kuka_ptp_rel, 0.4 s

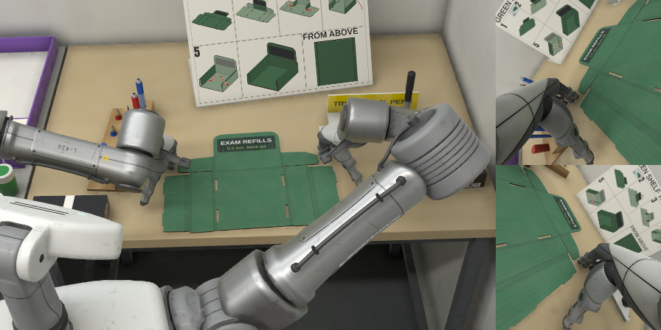R joints -9 128 -28 103 -41 18 143, 490 -571 20, -4 -22 -98, 97 22 -9, 104, tips 9 -10 133, 25 112 135, 6 112 136, -11 113 131. L joints 108 16 -92 101 69 -72 84, 556 -198 22, 0 22 -98, -88 46 11, 104, tips 9 10 133, 25 -112 135, 7 -112 136, -11 -113 131. Torso joints 560. Base. Camera -530 -152 1107, 70 -15 -70, -24 -97 -3

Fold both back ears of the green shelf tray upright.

R: PTP_REL {A1 -2.04, A2 1.00, A3 1.84, A4 0.79, A5 -0.03, A6 -0.97, A7 1.28}
R: SET_middle({middle_x -0.2, middle_y 0.7, middle_z -1.0})
L: PTP_REL {A1 0.20, A2 -1.34, A3 0.27, A4 -1.35, A5 0.32, A6 -0.20, A7 -0.10}
